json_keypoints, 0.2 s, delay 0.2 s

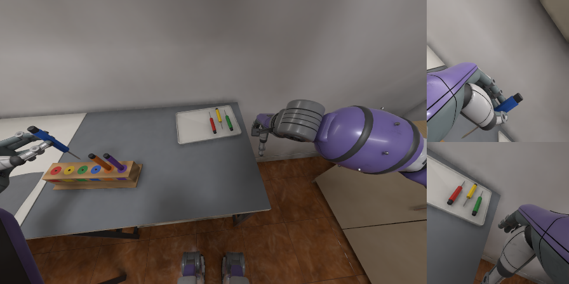R 457 -158 915, 0 0 -100, 100 0 0, 96, tips 15 -12 123, 21 106 124, 4 106 125, -13 107 122. L 358 412 1037, 62 -78 -6, -78 -62 -2, 12, tips 16 -32 124, 24 -59 125, 7 -58 125, -10 -43 56. Base. Head 0 54. Camera 153 0 1318, 58 0 -81, 0 -100 0
{"right": {"points": [457.0, -158.2, 1035.2, 399.0, -158.2, 915.2, 515.0, -158.2, 915.2], "thumb": [14.9, -12.0, 123.1], "index": [21.1, 105.7, 124.2], "middle": [3.9, 106.3, 125.3], "ring": [-12.6, 106.7, 121.6]}, "left": {"points": [283.3, 505.7, 1044.2, 345.7, 402.2, 1037.0, 370.5, 422.0, 1037.6], "thumb": [15.5, -31.9, 123.8], "index": [24.2, -59.2, 125.0], "middle": [6.6, -58.1, 124.8], "ring": [-9.9, -43.1, 55.7]}, "base": [0.0, 0.0, 0.000], "head": [0.000, 0.950]}

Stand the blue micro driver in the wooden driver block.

{"right": {"points": [457.3, -158.1, 1035.1, 399.3, -158.1, 915.1, 515.3, -158.1, 915.1]}, "left": {"points": [283.5, 505.7, 988.6, 350.3, 405.8, 981.5, 366.3, 418.6, 981.9], "thumb": [16.9, -47.0, 118.8], "index": [22.3, -52.4, 122.5], "middle": [5.8, -49.4, 120.9]}, "base": [-0.2, 0.1, 0.000]}
